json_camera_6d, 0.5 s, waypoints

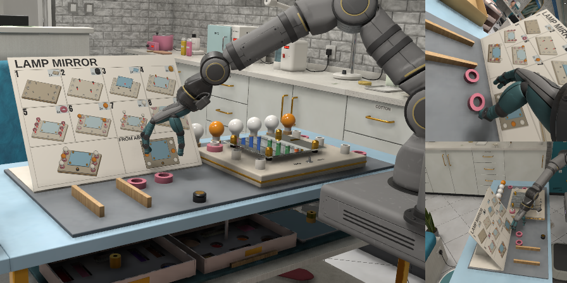R -109 18 1204, -4 97 24, -99 -8 15, 62, tips 13 2 105, 20 77 106, 5 76 105. Base. Camera 1234, 4 -97 -24
{"arm": {"position": [-0.109, 0.018, 1.204], "rotation": [-0.163, 0.234, -0.959, -0.986, -0.078, 0.149], "gripper": 0.062, "thumb": [0.013, 0.002, 0.105], "index": [0.020, 0.077, 0.106], "middle": [0.005, 0.076, 0.105]}, "base": [0.000, 0.000, 0.000]}

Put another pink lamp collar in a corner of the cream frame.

{"arm": {"position": [-0.109, 0.037, 1.208], "rotation": [-0.164, 0.233, -0.959, -0.986, -0.082, 0.148], "gripper": 0.062, "thumb": [0.013, 0.002, 0.105], "index": [0.020, 0.077, 0.106], "middle": [0.005, 0.076, 0.105]}, "base": [0.000, 0.000, 0.000]}
